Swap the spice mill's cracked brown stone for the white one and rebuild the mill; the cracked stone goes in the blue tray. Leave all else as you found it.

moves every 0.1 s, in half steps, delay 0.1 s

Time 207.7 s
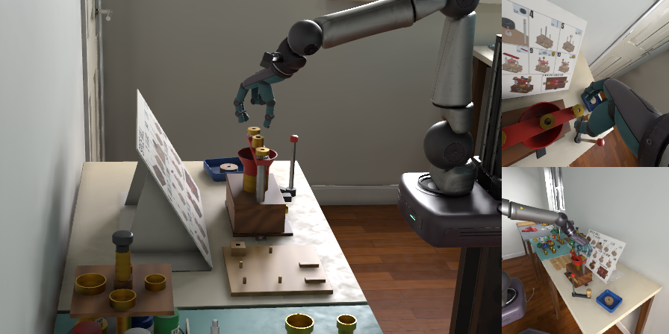C520 R510640712500600500420500560050t514514624i524579626m506580625r490540566l478539559e618565714

R505474474500488500500
R508468444500476500500
R512472417500466500500
R515482391500456500500
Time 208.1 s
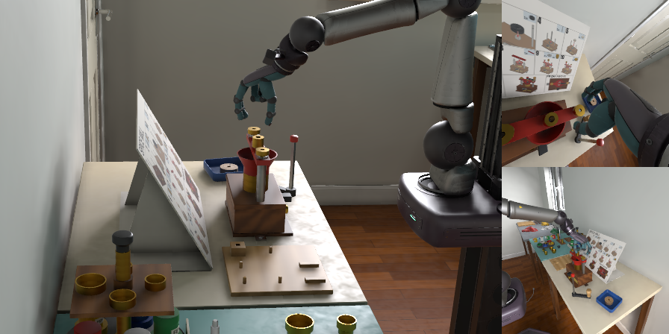C520 R510637708500600500417500555055t515512624i524582626m506582625r490540566l478539559e619565714

R516490377498450500500
R516500377498448500500
R517508387498452500500
R513520413500462500500
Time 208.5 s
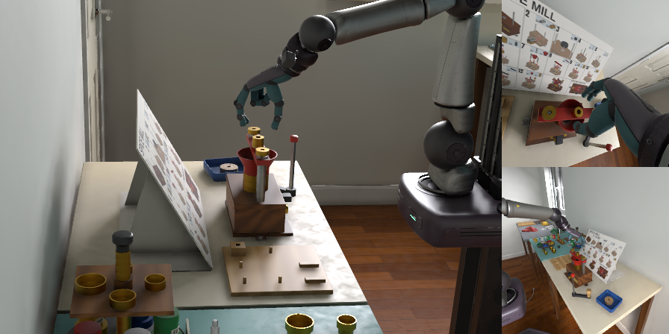C520 R513635689500600500405500531056t515512624i524582626m506582625r490540566l478539559e621565714

R510528441500474500500
R505528468
R503520488498494500500
hold
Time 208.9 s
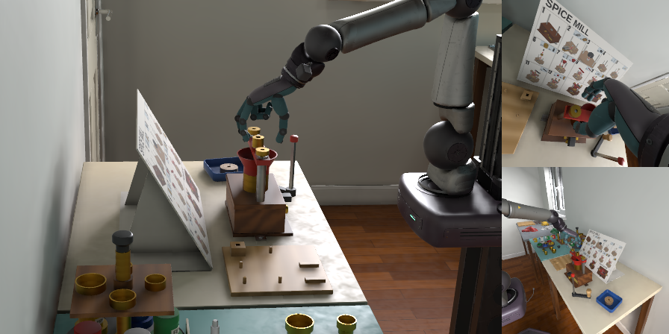C520 R514639677500600501401500513056t515512624i524582626m506582625r490540566l478539559e619565714

hold
hold
hold
hold
R504514502t500513500i500488500m500488500
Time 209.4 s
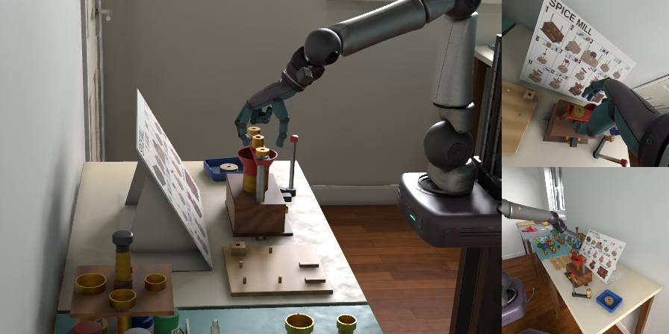C520 R514641676500600500401500513056t515512624i524582626m506582625r490540566l478539559e619565714

R504528502
R504532502t500512500i500487500m500488500
R502522502t500509500m500495500
R502510502t500502500i500494500m500495500
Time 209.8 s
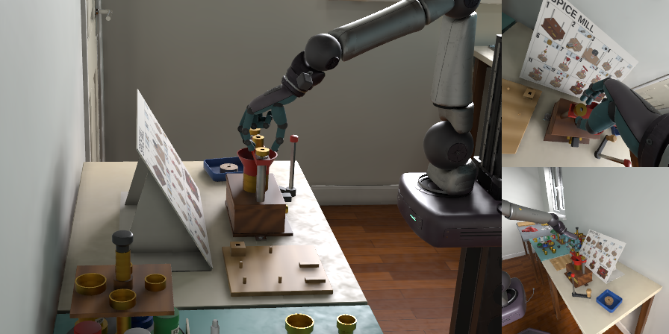C520 R515644677500600500401500513032t515523624i524570626m506571625r490540566l478539559e618565713

Rt500502500m500495500
Rt501509497i499494498m500495498
Rt503531488i497483494m499486494r500500498l501500498
Rt506546475i496475489m499478488r500500497
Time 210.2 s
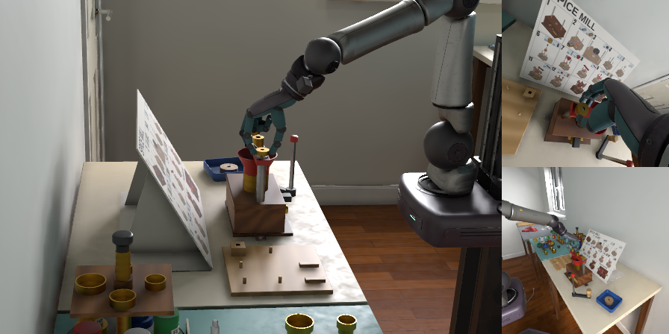C520 R514645677500600500401500513024t515527624i524565626m506566625r490540566l478539559e618565713

Rm499479489l501500497
Rt507543477i496474489m499479489r500500497
Rt506537483i496477492m498482492r500500497l501500498
Rt506530488i498482494m499486494l501500498
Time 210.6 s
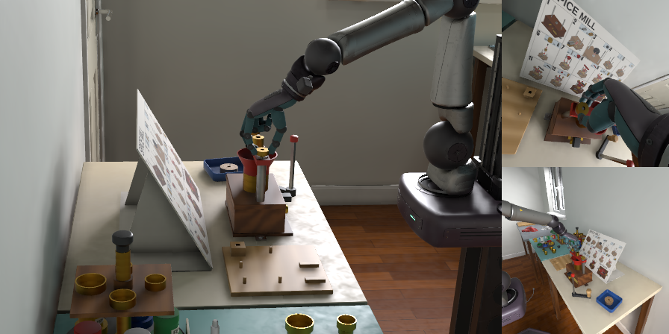C520 R515646677500600500401500513020t513530623i521565625m507565624r490540562l479539556e618565713

R502498502t506523492i501485496m499490496r500501497l500500498
Rt505518494i500488496m500492497l500500498
R502498502t504514496i499491497m500494498r500501497l500500498
Rt503510498i499492498m500496499r500501497l500501498
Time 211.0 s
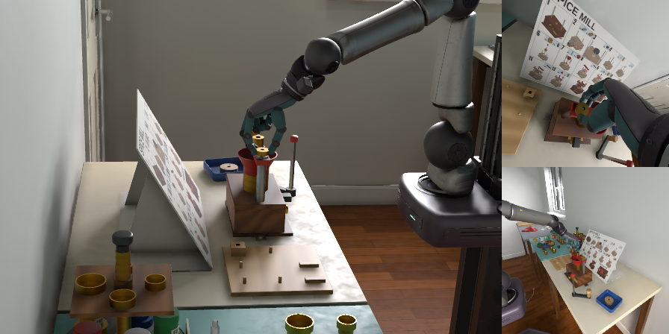C520 R515645677500600500401500513021t514529624i524565626m506565624r490541559l479540554e618565713

Rt503506499i499494499m500498500l500501498
Rt503508498i499493498m500497499
Rt503511498i499492498m500496499r500501499l500501499
Rt503512497m500495498
R502498502500506500500t504521493i498487496m500491496r500501500l500501500
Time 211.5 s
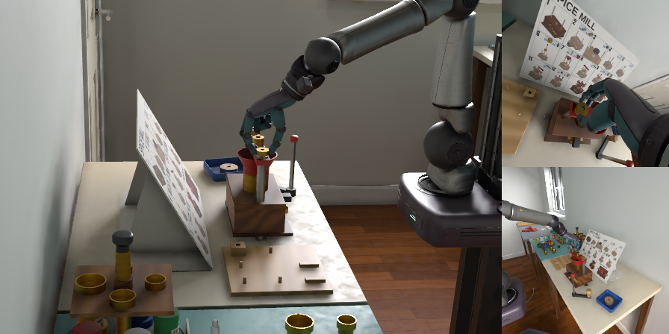C520 R514645677500600500401500513022t515528624i524565626m506565625r490542556l478541551e618565713

R502498502500518500500t505532487i497482493m500486493
R500498500500534500500i497481493m500486494
R500498500500552500500t506535484i496479492m499484493
R500498500500566500500t509539481i495478491m499482492
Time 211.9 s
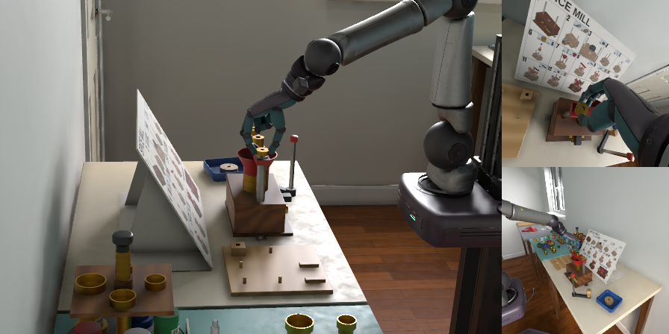C520 R514645677500600500404501528019t511530623i525563625m506565624r490543556l478542551e615565712

R500498502500576500500t511540480i495478491m499480491
R502498502502572500500t514537482i496480492m499481491
R502498502500490500500t516536483m499481491
Rt518536483i497482493
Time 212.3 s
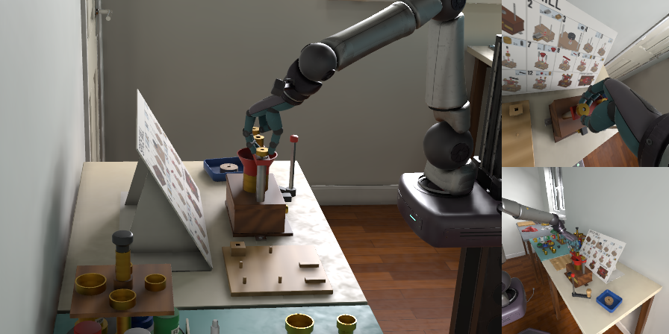C520 R514645676500600500419500559019t506530623i524562625m506566625r490543556l478542551e609566710

R505498507
hold
Rt505535483i497481492
Rt503527489i498486495m499486494
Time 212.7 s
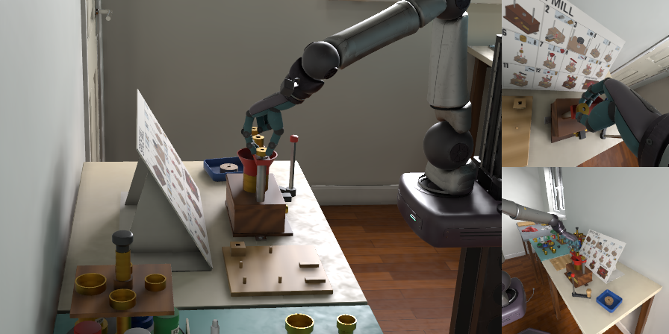C520 R514645676500600500410500543018t519530624i524562625m507565625r490543556l478542551e612566711

Rt501510497i499495498m499495498
R502496502t500499500i499501500m500501500
R502492502t500497500i499503500m500503500
R502488502t500495500i499505500m501505500
R502476502t498484500i500516500m500516500r500499502l501498502
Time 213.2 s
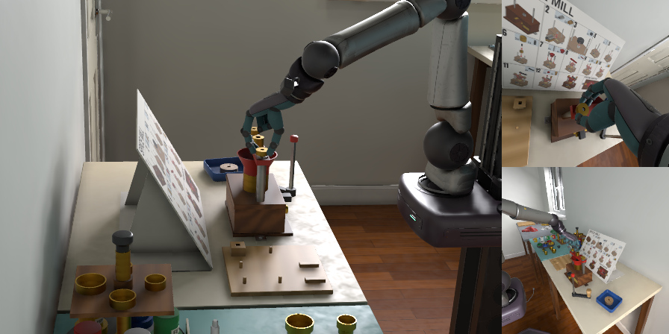C520 R514645676500600500410501543024t519527624i524565625m507568625r490543556l478542551e612566711

R502468502t497486500i500515500m500513500r500498506l500499503
R502468502t497491500i500510500m499507500r500500505l501498506
R502478502i500502500r500499503
Rr500500502l500500503
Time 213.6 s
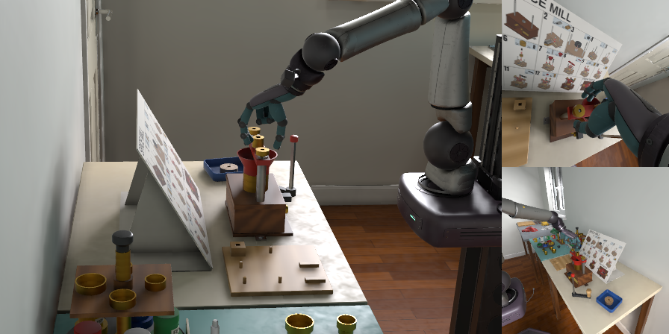C520 R514641676500600500410500543051t516514624i524580625m507580625r490541561l479540556e614565711

Rr500500502l500500502
Rr500500502l500500502
Rr500500502
Rr500500502
Rr500500502
Rr500499501
hold
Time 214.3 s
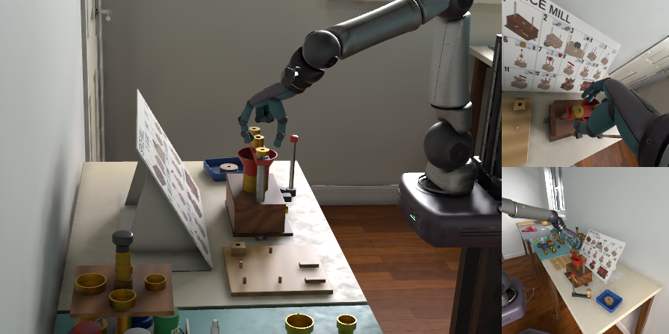C520 R514640676500600500410501543051t515514624i524580626m506580625r490541566l478539559e614565712

hold
hold
R502500500
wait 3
R504488517500490500500t500504501i500497500m500497501
R509476535500480502500t500514499i499493499m500494499r500500499l500500499
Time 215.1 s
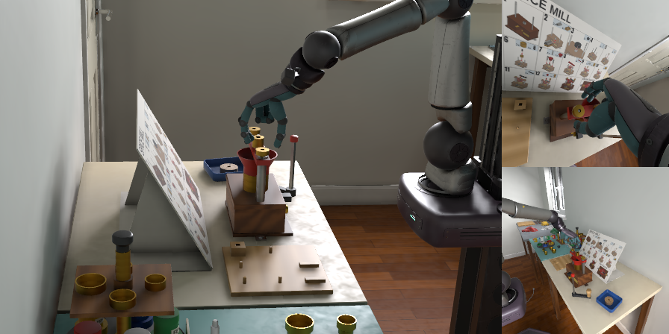C520 R514640676500600500410501543051t515514624i524580626m506580625r490540566l479539559e614565712

R513472566500462502500t500503500i500497500m500497500r500500501l501500500
R521476591498446502500t501518496i499490498m500491497r500500499l500500499
R522484605498438502500t500495501i500502501m500501501r500500501l500500501
R521486609500436502500
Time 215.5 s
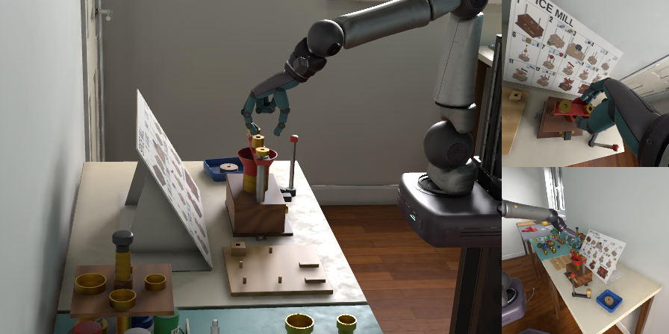C520 R516636686500600499402501522029t516527623i523571624m506572624r490540565l479539559e623565714

R519490606500436504500i501505501
R520494605500436504500m500502500
R520498603500436504500
R520506605500434502500
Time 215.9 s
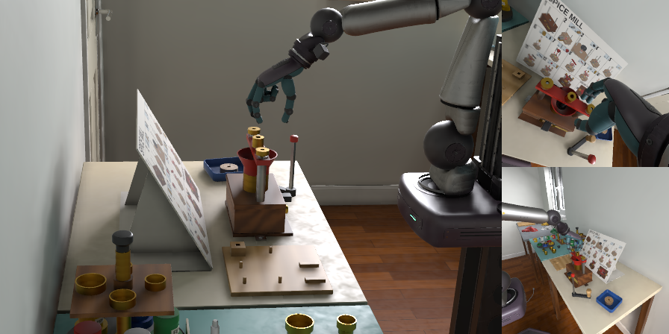C520 R520635706499600498402499481043t515518625i524576626m506576625r490540566l478539560e633565715

R519514606500432502500
R519530610500428504500
R521548613499428506500
R520572605500432504500
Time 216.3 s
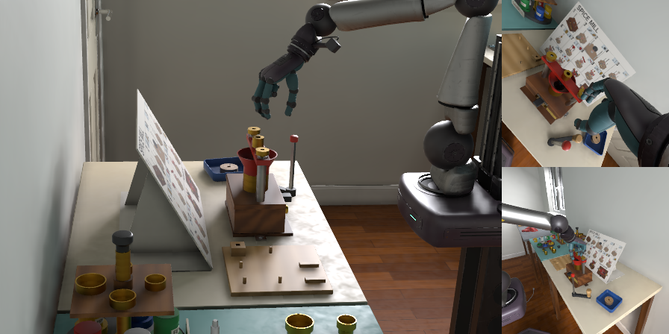C520 R523638722499600498414498449044t515518625i524576626m506576625r490540566l478539560e628565715

R517596590500442504500
R513614570500456502500
R511624549500468502500
R507620531500480500500e404524516
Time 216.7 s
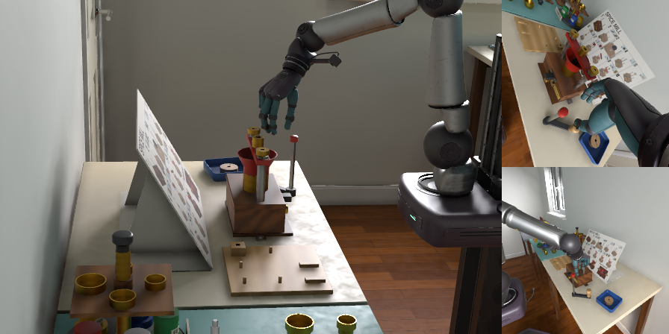C520 R525654736498600497434496425044t515518625i524576626m506576625r490540566l478539560e610566716

R504608517500488500500
R505588507
R506566501
R508556497
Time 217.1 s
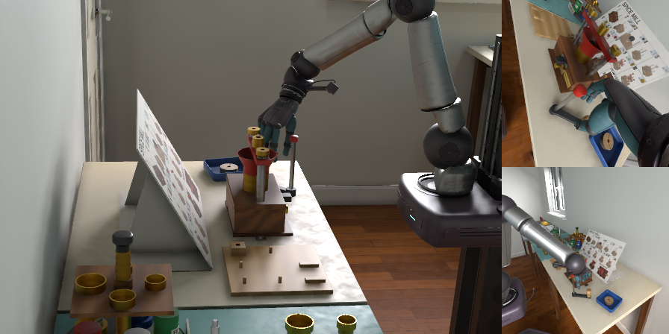C520 R526672739498600496440496420044t515518625i524576626m506576625r490540566l478539560e595570719

R511558495
R511562493
R511558493
R509544495
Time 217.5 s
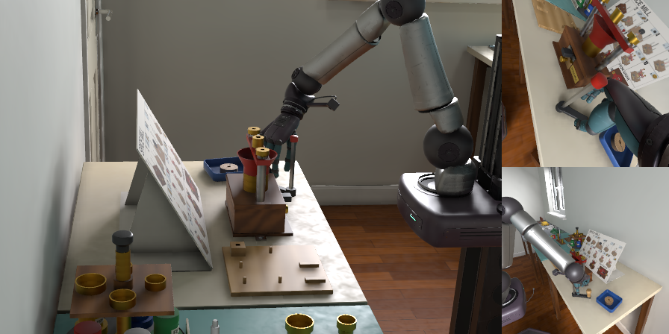C520 R527683738499600497440496420044t515518625i524576626m506576625r490540566l478539560e589572721

R506528497
R506514499
hold
hold
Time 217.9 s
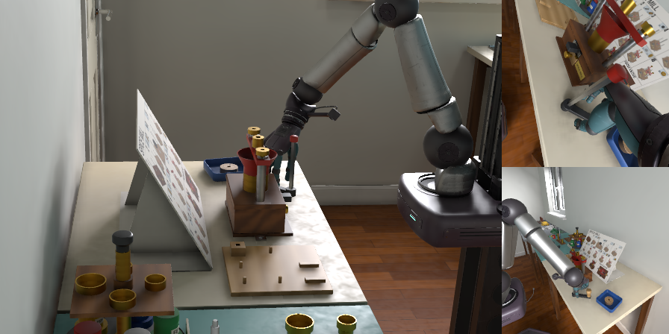C520 R528687738498600497440496420044t515518625i524576626m506576625r490540566l478539560e587573722

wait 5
R500502500t500503500i500498500m500499500
R502516498502498502500t500507500i500494500m500495500
R505530494502496502500
R505532494i500496500m500495500
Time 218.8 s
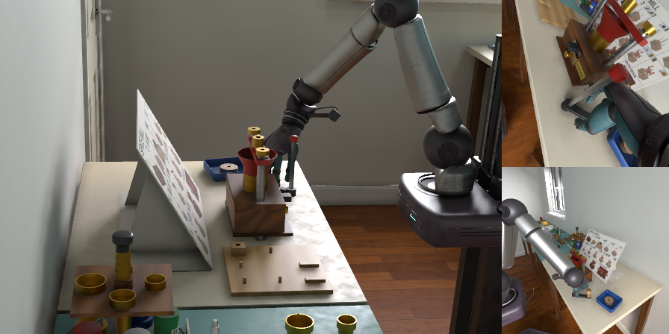C520 R528687738498600497440496420039t515520625i524574626m506575625r490540566l478539560e586574722

R504524496500496500500t500504499i499497500m500498500
Rt499500500i500499500m500498500
hold
hold
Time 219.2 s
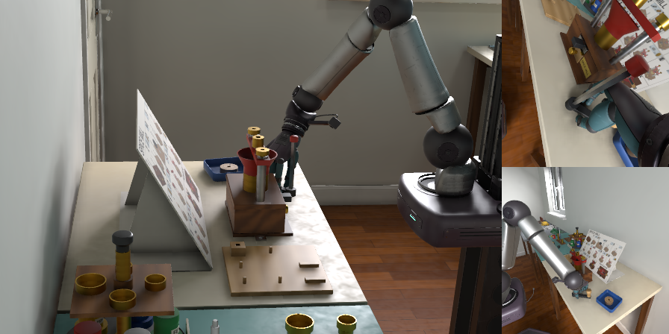C520 R529692737498600497442497419029t515525624i524569626m506570625r490540566l478539560e584575723

hold
Rt500505500i500493500m500494500
Rt500504500i500495500m500496500
Rt500508498i499496499m500497499r500500499l500500499
R500504500t501517496i499493498m500494498r500500497l500500497
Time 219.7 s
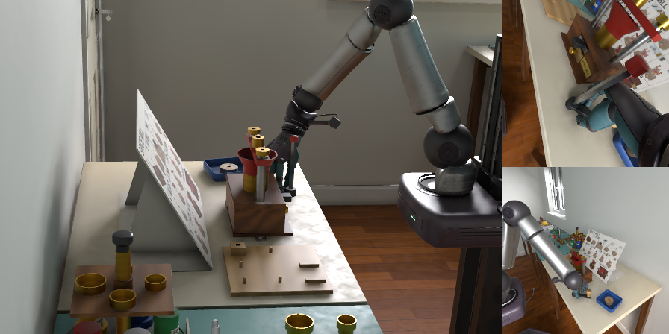C520 R529692737498600498442497419023t515527625i524564626m506566625r490540566l478539560e584575723

Rt502523492i498490496m500490496l501500497
Rt502519493i499490497r500500497
Rt502518494i499490497r500500497l501501498
Rl501500498
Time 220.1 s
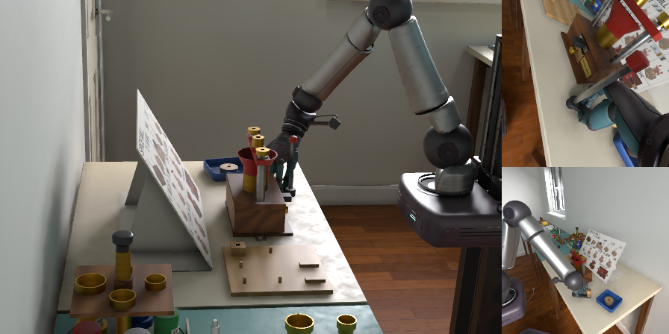C520 R529692737498600497442497419013t516534623i523562625m507562624r490540563l479539557e583575723

Rr500500497l500500498
Rr500500497l500500498
hold
Rr500501497l500501498
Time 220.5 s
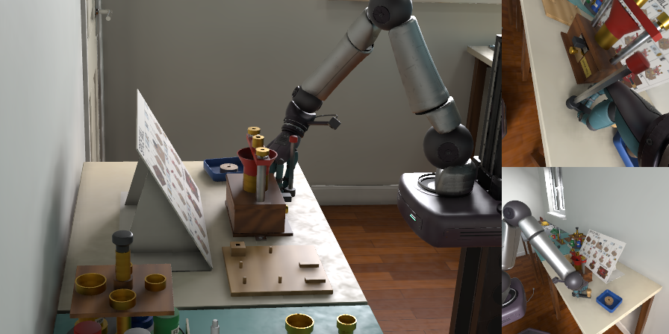C520 R529692737498600497442497419013t516534623i524562625m507562624r491540559l479540554e583575723

hold
hold
Rr499501499l500501498
hold
